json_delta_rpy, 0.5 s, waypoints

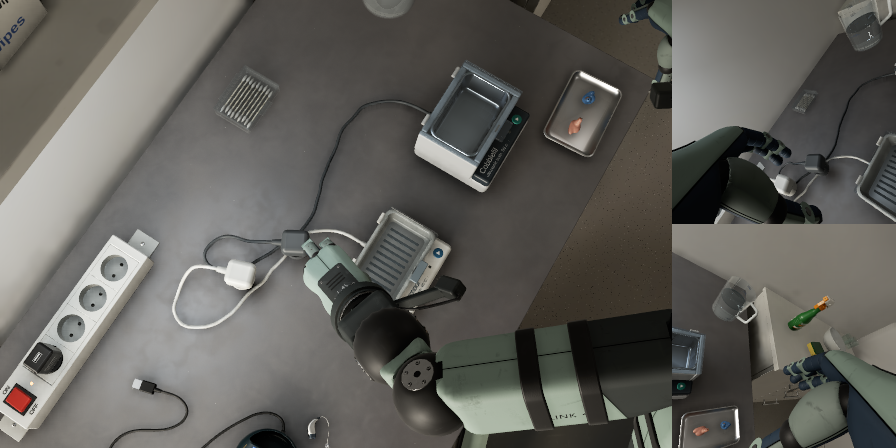R 558 60 292, 0 0 -100, 100 0 0, 81, tips 13 -10 103, 18 89 104, 3 90 105, -11 90 102. L 397 452 204, 6 -11 -99, -88 -48 0, 55, tips 13 -8 106, 20 -75 106, 5 -77 105, -9 -34 55. Camera 258 506 1037, 24 -7 -97, -23 -97 1

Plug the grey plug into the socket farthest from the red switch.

{"right": {"position": {"x": 0.4, "y": 0.1, "z": -0.3}, "rotation": {"roll": 0.1, "pitch": 0.0, "yaw": 0.0}}, "left": {"position": {"x": 33.3, "y": 15.4, "z": -25.6}, "rotation": {"roll": -7.4, "pitch": -3.8, "yaw": 32.6}, "grip": 0.86, "thumb": {"thumb_x": -0.4, "thumb_y": 9.9, "thumb_z": -1.3}, "index": {"index_x": 0.1, "index_y": -4.9, "index_z": -0.5}, "middle": {"middle_x": 0.0, "middle_y": -3.6, "middle_z": -0.2}, "ring": {"ring_x": 0.0, "ring_y": -0.1, "ring_z": 1.1}}}
